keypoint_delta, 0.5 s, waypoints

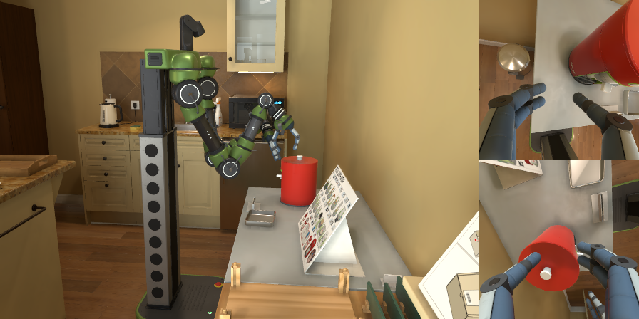R 219 368 1806, 14 99 1, -96 14 24, 55, tips 0 -37 145, 12 35 146, -12 35 147. L 200 473 2070, 33 90 -29, -15 -25 -96, 41, tips 0 29 145, 12 -28 147, -12 -29 146. Base. Camera 656, 0 23 97, 100 -1 0

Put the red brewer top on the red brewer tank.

R481415485510497497502502499t500500500i500500500m500500500 L501414500499499495500501504t500500500i500500500m500500500 B500500500
